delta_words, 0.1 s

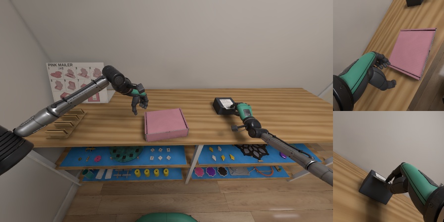R 421 466 544, -2 59 81, -1 -81 59, 0, tips 15 42 124, 16 56 126, 6 43 72, -10 40 64, -21 39 57. L -134 374 428, -7 99 -12, -48 -14 -87, 51, tips 15 -14 124, 21 -80 125, 4 -80 125, -12 -81 121, -28 -83 110. Base. Head 0 37. Camera 547, 0 67 74, 100 0 0

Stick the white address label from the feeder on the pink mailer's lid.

R down 2 tipaway 0 open 1t501508497i502488495m500500497r500500497l501500498 L right 0 open 1t500500500i500500500m500499501r500500500l500500500 E500500
